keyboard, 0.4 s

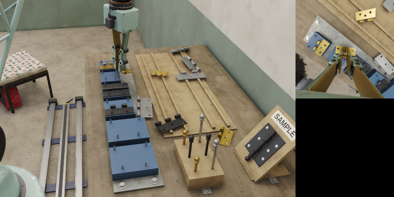R -111 572 1103, -6 100 -1, 65 3 -76, 14. Base. Camera 659, 0 56 83, 100 -1 0

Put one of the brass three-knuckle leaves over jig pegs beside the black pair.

> a18 f1 w1 i2 q28 l1 x14
